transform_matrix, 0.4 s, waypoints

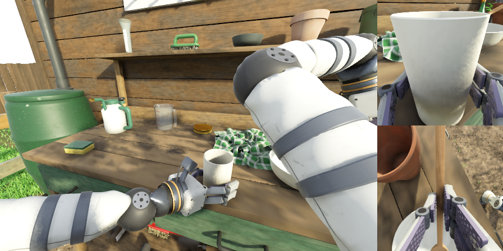R 177 -553 161, -38 -19 -90, -35 93 -5, 11. L 378 -269 44, 15 -96 -22, -99 -15 0, 80. Camera 131 -43 326, 83 -43 -34, -46 -89 0
right matrix: -0.854 -0.352 -0.383 0.177 -0.300 0.935 -0.191 -0.553 0.425 -0.049 -0.904 0.161; gripper: 0.011
left matrix: 0.029 -0.988 0.150 0.378 -0.215 -0.153 -0.965 -0.269 0.976 -0.004 -0.217 0.044; gripper: 0.080

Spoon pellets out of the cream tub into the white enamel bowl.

right matrix: -0.708 -0.382 -0.594 0.200 -0.247 0.922 -0.298 -0.546 0.662 -0.064 -0.747 0.182; gripper: 0.001
left matrix: 0.025 -0.988 0.150 0.378 -0.223 -0.152 -0.963 -0.268 0.974 -0.009 -0.225 0.043; gripper: 0.120
